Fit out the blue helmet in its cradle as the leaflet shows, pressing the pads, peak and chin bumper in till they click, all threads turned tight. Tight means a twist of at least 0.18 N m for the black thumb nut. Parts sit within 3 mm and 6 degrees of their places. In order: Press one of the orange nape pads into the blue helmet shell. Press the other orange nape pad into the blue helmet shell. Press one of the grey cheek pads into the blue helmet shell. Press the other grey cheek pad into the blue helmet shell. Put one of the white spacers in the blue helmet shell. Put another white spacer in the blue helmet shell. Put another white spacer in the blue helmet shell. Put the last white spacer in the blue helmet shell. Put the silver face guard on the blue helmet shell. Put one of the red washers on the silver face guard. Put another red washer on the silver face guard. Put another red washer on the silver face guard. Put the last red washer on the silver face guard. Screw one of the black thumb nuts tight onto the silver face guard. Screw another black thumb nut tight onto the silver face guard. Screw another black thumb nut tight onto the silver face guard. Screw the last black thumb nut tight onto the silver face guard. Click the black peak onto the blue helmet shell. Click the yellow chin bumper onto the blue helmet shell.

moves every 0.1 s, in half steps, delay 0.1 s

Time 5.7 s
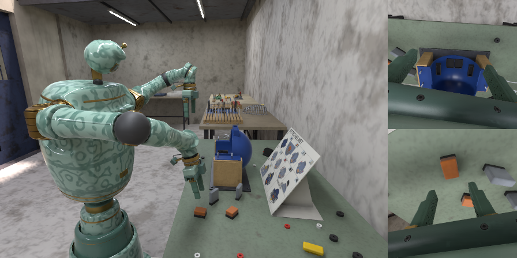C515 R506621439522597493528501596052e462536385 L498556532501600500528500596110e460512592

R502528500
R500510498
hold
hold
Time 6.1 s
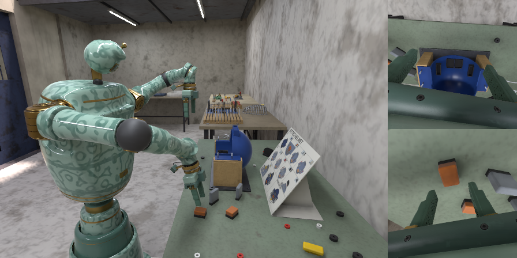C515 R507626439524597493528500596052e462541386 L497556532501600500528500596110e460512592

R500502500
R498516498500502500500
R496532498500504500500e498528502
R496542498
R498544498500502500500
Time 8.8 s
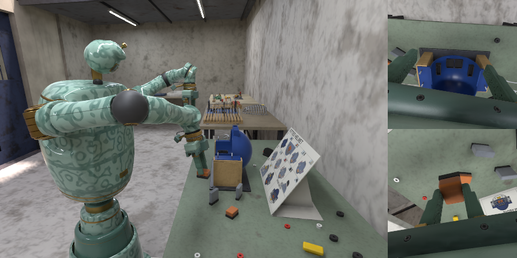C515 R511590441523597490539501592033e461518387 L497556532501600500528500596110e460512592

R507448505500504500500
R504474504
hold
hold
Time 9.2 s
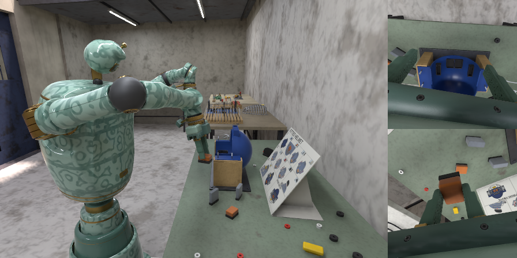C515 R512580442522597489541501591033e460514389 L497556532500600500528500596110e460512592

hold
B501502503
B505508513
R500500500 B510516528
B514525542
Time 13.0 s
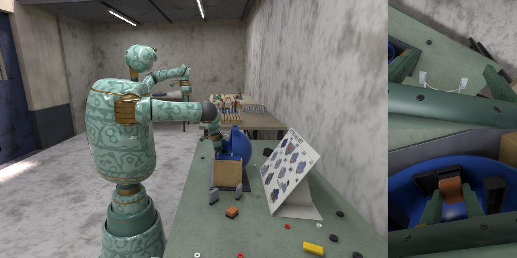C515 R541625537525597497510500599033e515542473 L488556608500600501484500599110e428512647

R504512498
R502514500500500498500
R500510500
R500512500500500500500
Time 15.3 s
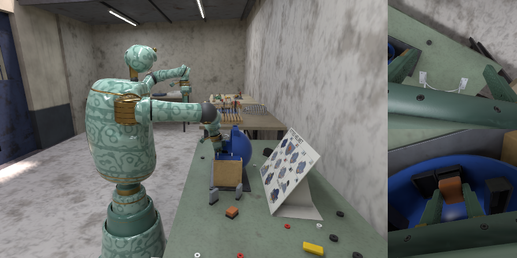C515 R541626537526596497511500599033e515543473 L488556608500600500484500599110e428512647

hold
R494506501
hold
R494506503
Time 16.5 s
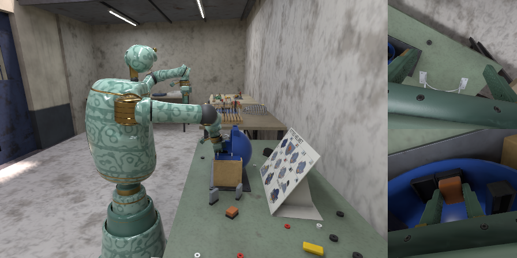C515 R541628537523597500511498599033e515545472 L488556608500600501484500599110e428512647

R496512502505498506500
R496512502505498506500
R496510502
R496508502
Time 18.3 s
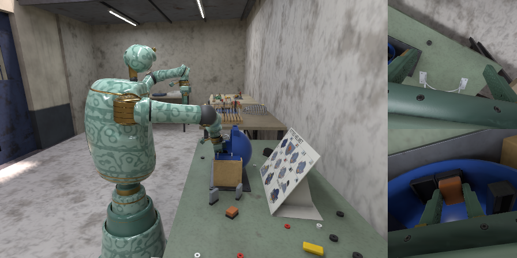C515 R541629537522597501510496599033e515546472 L487556608501600501484500599110e428512647

hold
R502530498
R502522498
R502514498
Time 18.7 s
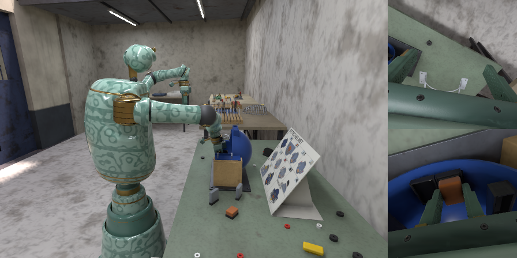C515 R541629537522598501510496599033e515546472 L487556608501600501484500599110e428512647

R500508500
R500506500
hold
hold
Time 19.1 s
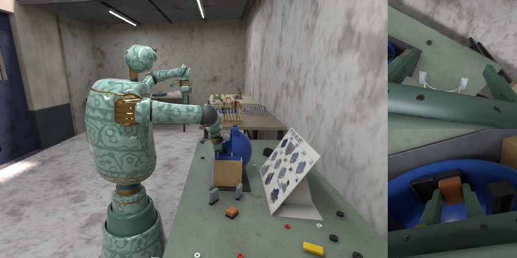C515 R541629537522598501510496599033e516545471 L488556608500600501484500599110e428512647

R500504500500500502510
R500498500500500500500
R500478500
R500452500500502502500
R498422498501512506500
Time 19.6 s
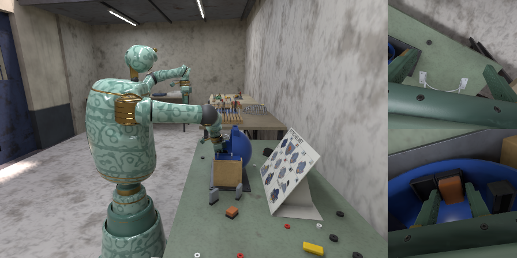C515 R541627537522598501510497599043e516544471 L488556608500600500484500599110e428512647

R497402494501522508500
R496394474501528510500
R491402449501526510500
R489420421501524508500
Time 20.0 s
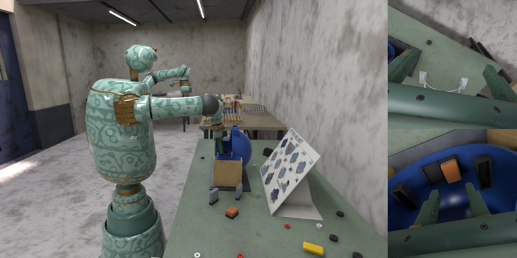C515 R540609535517598499523497597043e517533468 L488556608500600500484500599110e428512647

R487440403501518508521
R486456393501516506500e497476394
R486468389501514506500e488480389
R489482382499512506500e480484389
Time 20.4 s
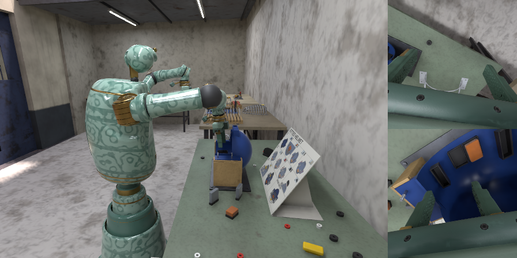C515 R538595517512599498537497593064e517523448 L488556608500600500484500599110e428512647

R491492380499512506500e474496392
R493506382501512506500e469504398
R495516382501512506500e461506397
R497524382500512504500e455512402
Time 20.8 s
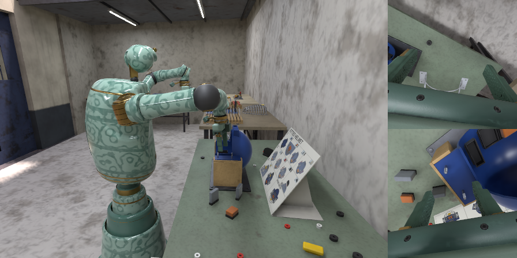C515 R536593490508600498546498589064e510522420 L488556608500600500484500599110e428512647

R498530384498512504500
R500534386498510504500
R502536389500510504500
R502538391500510504500
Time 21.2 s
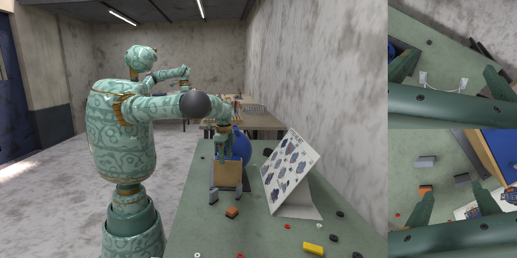C515 R536598469506600498552499586064e502525407 L488556608500600500484500599110e428512647

R504544391500508504500
R509552397500508502500
R510564407500508502500
R507580439500514504500
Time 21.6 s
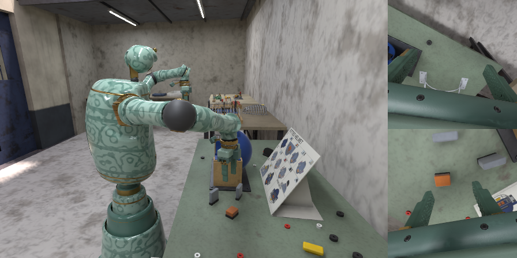C515 R537607446503600499557499582064e491531394 L488556608500600500484500599110e428512647

R503592470503520506500
R501580492503518506500
R500554498
R500524500500504500500
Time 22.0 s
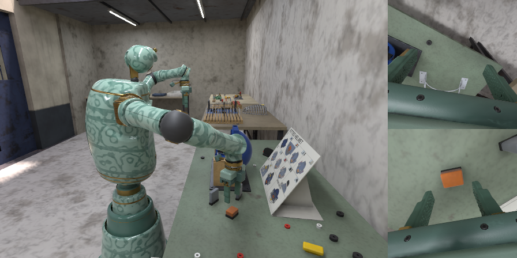C515 R538626438498600500567501575064e491539394 L488556608500600500484500599110e428512647

hold
R500500502
hold
R500502500
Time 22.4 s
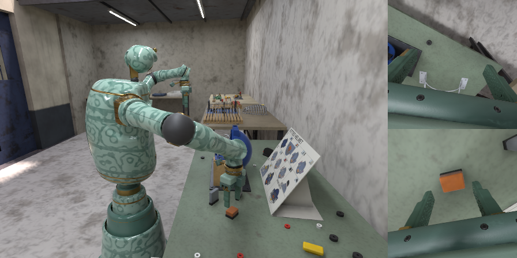C515 R538628438499600500567501574064e491539394 L488556608500600501484500599110e428512647

R500514500
R500530500
R500542500
R500544498
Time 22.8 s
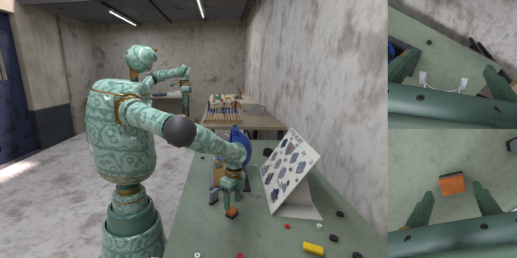C515 R538632438499600500567501574064e492541395 L488556608500600501484500599110e428512647

R498534500
R500522500
R500510500
hold
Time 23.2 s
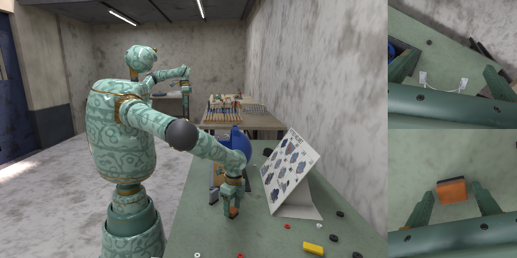C515 R538639438499600500567501574064e494544397 L488556608500600501484500599110e428512647

hold
R500500500500500500460
R500500500500500500460
R500500500500500500460
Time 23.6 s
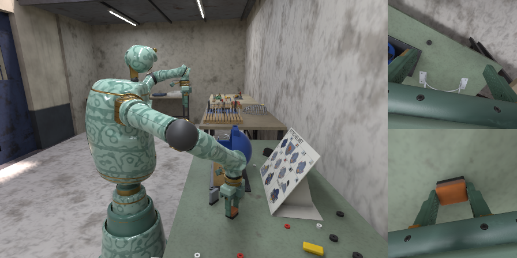C515 R538639438499600500567501574045e494544396 L488556608500600501484500599110e428512647

R500500500500500498490
R500500500500500500490
R500500500500500500490
hold
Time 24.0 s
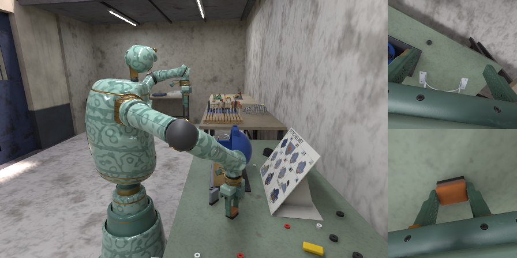C515 R538639438499600500567500574045e494544396 L488556608500600501484500599110e428512647

hold
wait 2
R500480500
R498456500
R490426505500506500500
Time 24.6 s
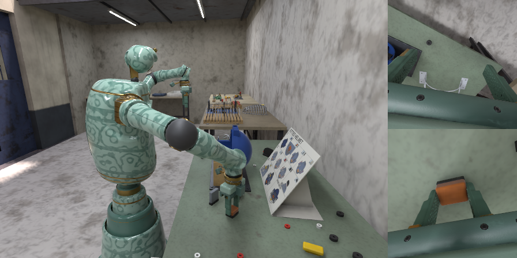C515 R538636438499600500567500574045e493544396 L488556608500600501484500599110e428512647

R477412512500512500500e478460480
R448424529500516500500e476466480
R422446545500518502500
R404468553500518502500
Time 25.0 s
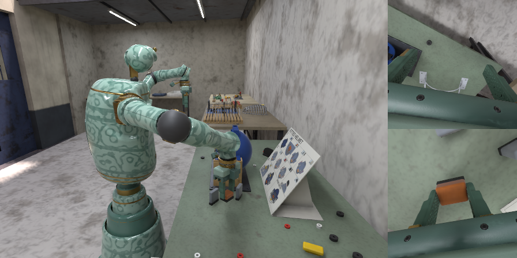C515 R531620442500600500574500568045e488536392 L488556608500600500484500599110e428511647

R403476555500516502500
R401482561500516500500
R406486567500518502500
R417490578502520502500
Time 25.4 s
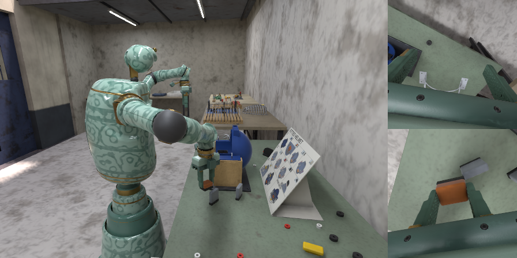C515 R511615454500600500581500558045e486536390 L488556608500600501484500599110e428512647

R430494591502520502500
R445498599500522500500
R459502608500522500500e587520603
R478504612502522500500e580522613
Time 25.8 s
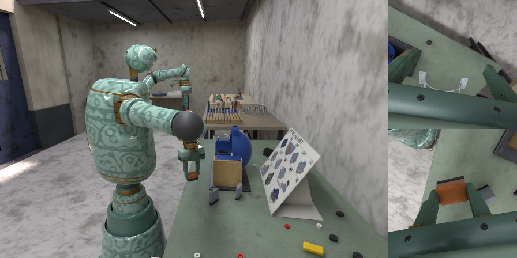C515 R497614472500600499589500545045e498539400 L488556608500600501484499599110e428512647

R492506615502522500500
R506510616502522500500
R518510615502520500500
R528510614502520500500
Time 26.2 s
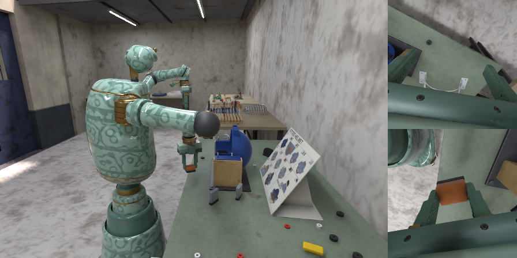C515 R496616496500600499595500531045e513544425 L488556608500600501484499599110e428512647

R540510609502522500500
R559510597502522500500
R576506584502520500500
R594504562502518498500
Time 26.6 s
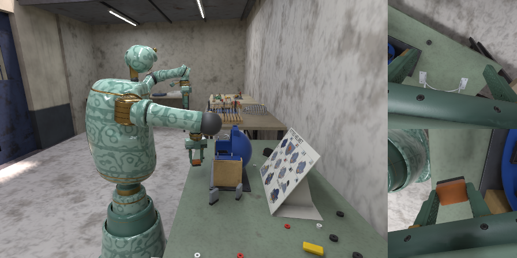C515 R507618520499600499599501514045e517548449 L488556608500600501484499599110e428512647

R606502541502516498500
R616500522502516498500
R617500510500516498500
R599508505500520498500
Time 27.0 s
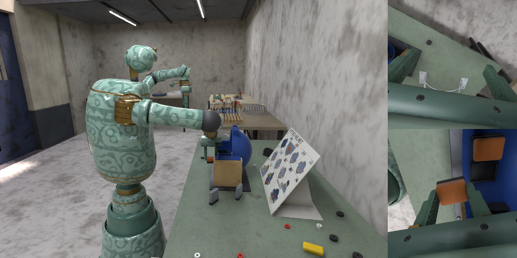C515 R527619526499600500600501504045e517548455 L488556608500600501484499599110e428512647

R575518503500524498500
R544530500502520498500
R520534496
R506522495
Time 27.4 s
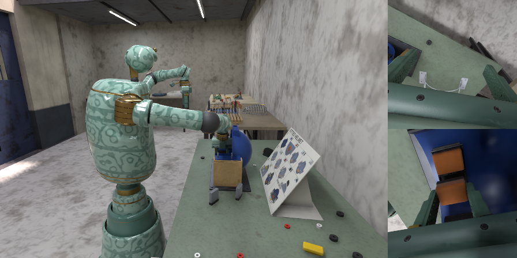C515 R539623527499600500599501490045e517550460 L488556608500600501484500599110e428512647

R502508498500500500500
hold
hold
R500504500500502500500
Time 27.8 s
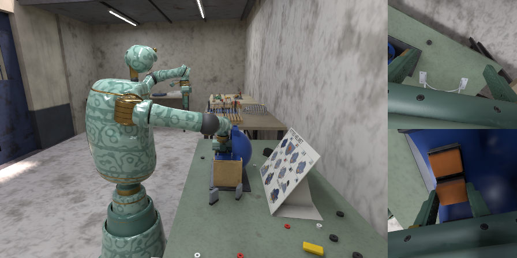C515 R539625527500600500599500490045e516552460 L488556608500600500484500599110e428512647

R500508500
R500510500
R500512498
R500510498
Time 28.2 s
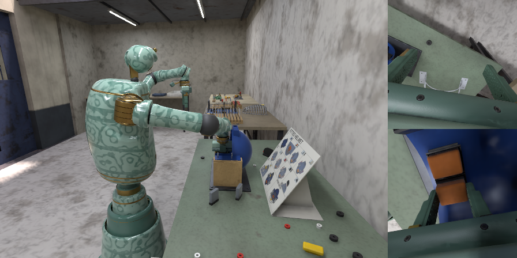C515 R539627527499600500599501489045e516553461 L488556608500600500484500599110e428512647

R500508500
hold
R500502500
hold
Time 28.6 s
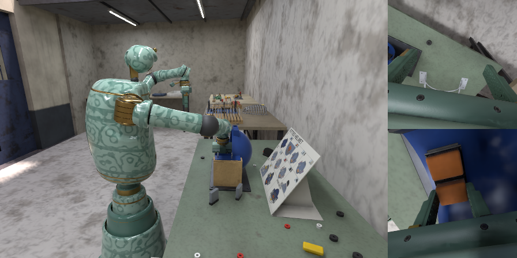C515 R540628527500600500599500489045e516554461 L488556608500600500484500599110e428512647

hold
R500506500
R500512500
R500518500
R500522500
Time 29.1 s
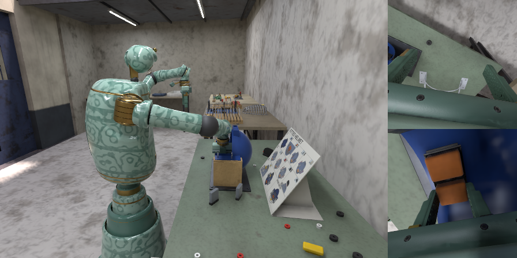C515 R540629527500600500599500489045e516554461 L487556608500600501484500599110e428512647

R500528498
R500530500
hold
hold
R500522500
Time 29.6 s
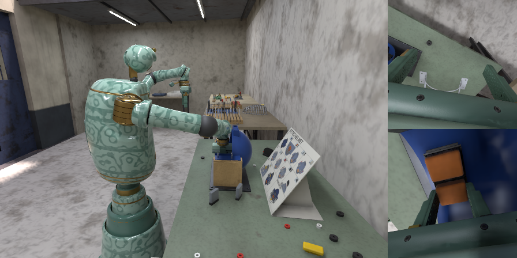C515 R539629526499600500599501489045e515555461 L487556607501600501484500599110e428512647

R500514500
R500508500
R500502500
R500500500
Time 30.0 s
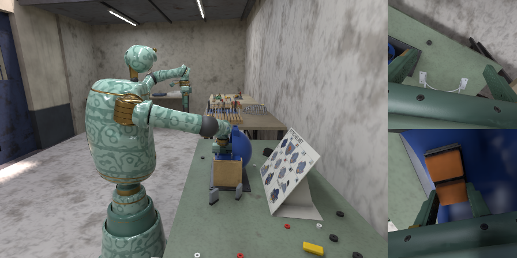C515 R539629526499600500599501489045e516554461 L488556608500600501484500599110e428512647

hold
hold
R500500500498500500510
hold
hold
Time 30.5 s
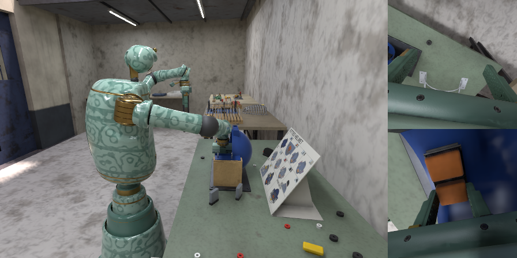C515 R540630526499600500599501489055e516554461 L488556608500600501484500599110e428512647

hold
R500490500
R500472500
R486458499502496500500
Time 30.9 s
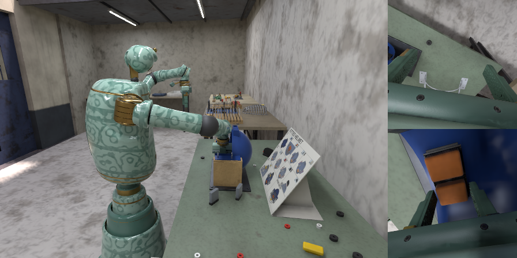C515 R540628526499600499599501489055e516553461 L488556608500600501484500599110e428512647

R462452499506486499500e505480467
R436454498506482499500e505484461
R413460496504488500500
R401468491502492500500
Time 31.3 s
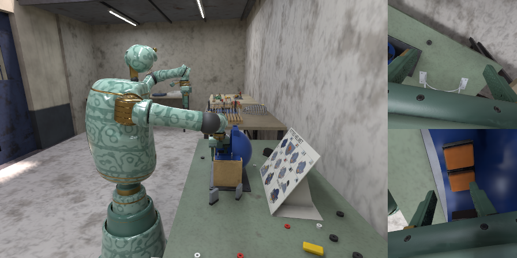C515 R530619526500600503600500498055e517549454 L488556608500600500484500599110e428512647

R398470479502490502500
R408474458504484502515
R426474432506478501500
R448478412508474503500
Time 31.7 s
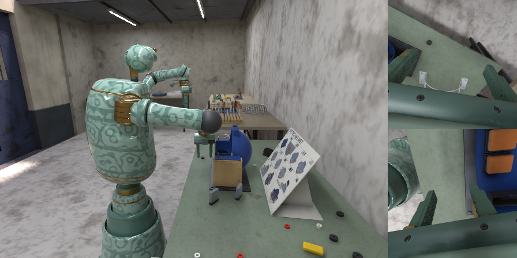C515 R513613522500600505600499505063e517547447 L488556608500600500484500599110e428512647

R469482400509470505500
R487488395509468505500
R499490394510466505500
R506494393510466505500
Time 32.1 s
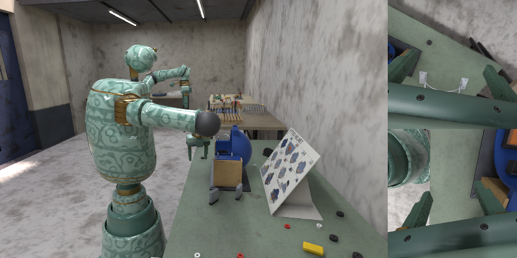C515 R505609502497599512597500525070e512543424 L488556608500600500484500599110e428512647

R513496396509466505500
R522500404509464505500
R530502411509464505500
R539506418509466507500
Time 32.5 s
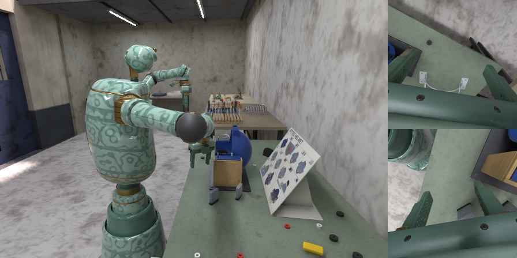C515 R508608481490598518587500549070e499540402 L488556608500600500484500599110e428512647

R545512424509464507500
R544524434507466507500
R537542446505472506500
R527550463502482504500
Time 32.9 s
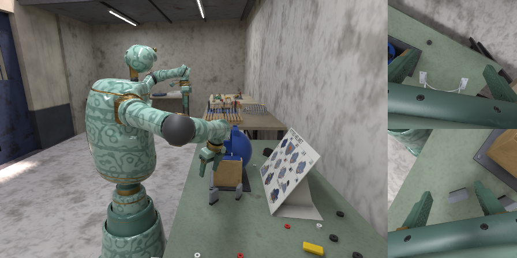C515 R517610465480596521573500568070e491540394 L488556608500600500484500599110e428512647

R513546483
R504530496500498500500
R500514500
hold
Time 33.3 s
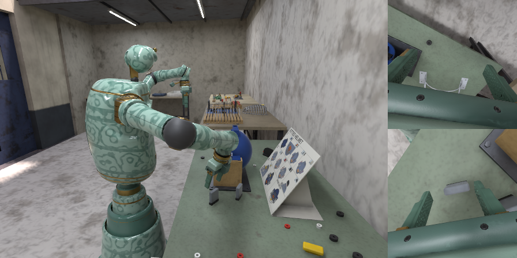C515 R520620460476595521567501574070e492543395 L488556608500600501484500599110e428512647

hold
hold
R504514502
R508532501500498500500
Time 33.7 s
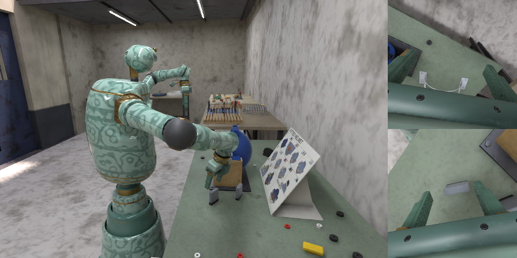C515 R520620460477595521567501574070e492543395 L488556608500600501484500599110e428512647

R506544501
R502546500
R500536500
R500524500
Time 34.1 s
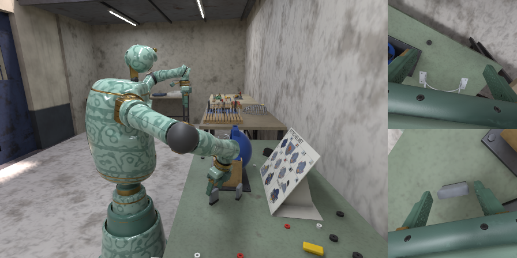C515 R522629461476595520567501575070e494546397 L488556608500600501484500599110e428512647

R500512500
hold
hold
R500498500500500500460
R500500500500500500460
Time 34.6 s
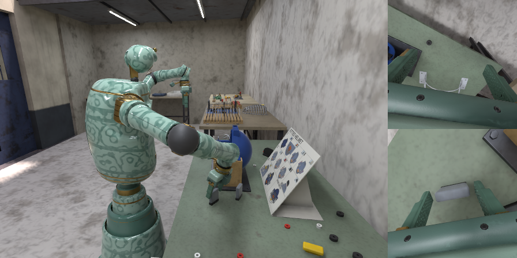C515 R522631461476595520567501575070e494548398 L488556608500600501484500599110e428512647

R500500500500500500460
R500500500500500500490
R500500500500500500490
R500500500500500500490
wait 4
R500482500
